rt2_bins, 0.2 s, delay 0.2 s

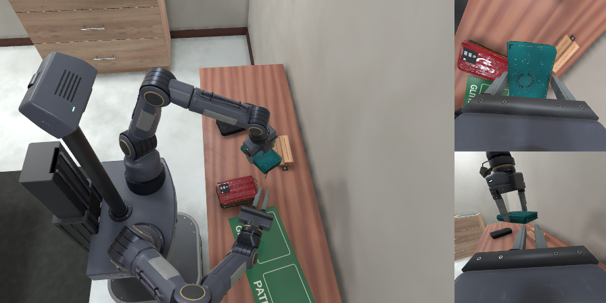R 501 -45 155, 40 91 12, 91 -41 0, 16. L 513 105 175, 15 10 -98, 83 53 18, 89. Base. Camera 324 -551 1210, 5 54 -84, 100 -9 1

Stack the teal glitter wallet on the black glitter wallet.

0 128 128 128 128 128 128 217 128 128 128 127 128 129 63 128 128 128
